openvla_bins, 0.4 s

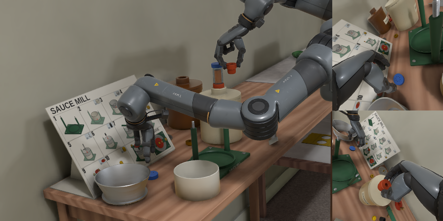R 218 -158 1712, 11 91 41, -98 4 18, 26, tips 16 24 123, 25 67 125, 6 66 124, -13 41 57. L -55 132 1568, 9 95 29, -5 29 -96, 57, tips 17 -10 124, 27 -83 125, 6 -84 124, -13 -40 67. Camera 660, -9 -95 -29

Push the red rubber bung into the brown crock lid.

88 80 177 131 160 138 32 128 128 128 128 128 128 128 128 128 128 128 128 128 128 128 128 128 128 152 128 128 128 128 128 128 128 128 128 128 128 128
